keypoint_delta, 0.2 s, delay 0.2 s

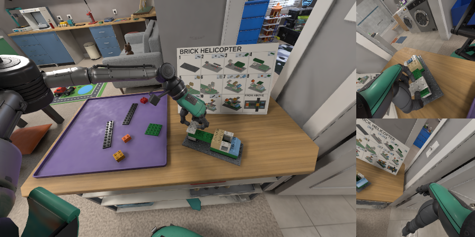R 388 103 77, 0 100 0, 37 0 93, 96, tips 15 -12 123, 21 106 124, 4 106 125, -13 107 122, -28 104 102. L 29 382 325, -1 100 -1, -91 0 42, 16, tips 17 -25 107, 18 -66 108, 6 -45 62, -10 -42 56, -22 -42 51. Base. Camera 460, -6 71 70, 100 8 0

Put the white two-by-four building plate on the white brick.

R500500500 L501512500516499493487499506t500490496i502511495m500501501r500500500l500500501 B500500500
